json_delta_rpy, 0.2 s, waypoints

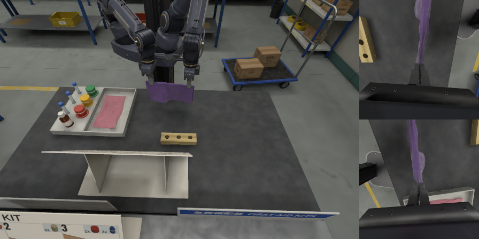R 404 232 170, 0 0 -100, 97 26 0, 2. L 353 420 169, 0 -1 -100, -96 -26 0, 2. Base. Camera 1019 638 747, -59 -24 -77, -38 92 1

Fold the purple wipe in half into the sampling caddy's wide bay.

{"right": {"position": {"x": -1.4, "y": -19.3, "z": 12.8}, "rotation": {"roll": -0.4, "pitch": 0.1, "yaw": -8.6}, "grip": 0.05}, "left": {"position": {"x": 27.4, "y": -12.0, "z": 14.6}, "rotation": {"roll": 0.2, "pitch": 0.0, "yaw": -8.7}, "grip": 0.01}, "base": {"forward": -0.1, "left": 0.1, "turn_left": 0.0}}
